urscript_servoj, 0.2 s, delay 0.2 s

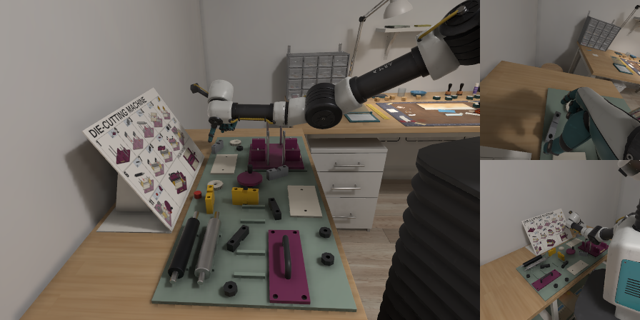R joints 43 38 43 -13 -81 112, 459 -711 75, 28 -21 -94, -62 -78 -1, 58, tips 15 -3 125, 15 96 125, 6 44 74, -10 40 66, -22 40 59. Torso joints 347. Base. Camera 621 288 455, -21 -87 -44, -97 26 -4
servoj([0.7532, 0.6600, 0.7474, -0.2287, -1.4215, 1.9501])
rq_move(100)
set_thumb([0.015, -0.003, 0.125])
set_index([0.015, 0.096, 0.125])
set_middle([0.006, 0.044, 0.074])
set_ring([-0.010, 0.040, 0.066])
set_little([-0.022, 0.040, 0.059])
set_torso([0.347])
set_base([0.000, 0.000, 0.0000])

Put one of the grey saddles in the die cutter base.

servoj([0.7338, 0.6457, 0.7116, -0.2397, -1.3660, 1.9779])
rq_move(99)
set_thumb([0.015, -0.004, 0.125])
set_little([-0.021, 0.039, 0.059])
set_base([0.000, 0.000, 0.0001])
